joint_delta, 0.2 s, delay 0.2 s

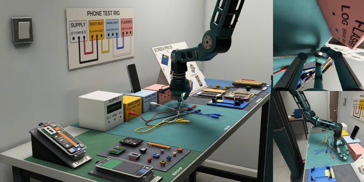R joints 26 16 63 -1 -77 41, 461 -262 29, 26 -62 -74, 29 -68 67, 13, tips 0 13 130, 13 8 156, -15 9 157. Torso joints 818. Base. Camera -382 1264 454, 58 -79 -22, -81 -59 -1

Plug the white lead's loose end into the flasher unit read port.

R500495522499482500487t500500500i485492492m515492493 B500500500
